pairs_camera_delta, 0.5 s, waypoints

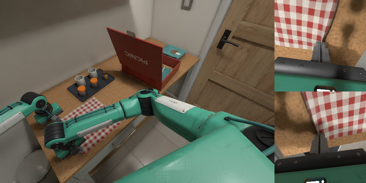R -280 285 622, 5 62 79, 69 -59 42, 2. L -440 172 723, 5 62 78, -69 59 -42, 2. Base. Head -24 48. Camera 682, 0 -67 -75

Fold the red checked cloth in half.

R: position x=-46 y=+37 z=-33 rotation rx=+0.0 ry=-0.1 rz=+0.1 grip=-1 | L: position x=-46 y=+37 z=-32 rotation rx=-0.2 ry=+0.0 rz=+0.0 grip=-1 | base forward=+0 left=+0 turn_left=+0.0 | head pan=+0.0 tilt=+0.1
